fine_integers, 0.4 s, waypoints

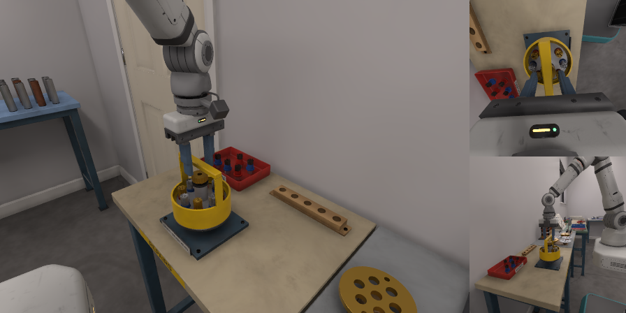R 421 255 966, 1 1 -100, -98 -17 -1, 42. Base. Camera 227 -193 1243, 47 74 -47, 84 -54 -1
42052,25454,96607,-24002,20133,-14,4242,0,0,0

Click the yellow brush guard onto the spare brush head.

42041,25348,97477,-24003,20135,-15,4636,-5,0,0
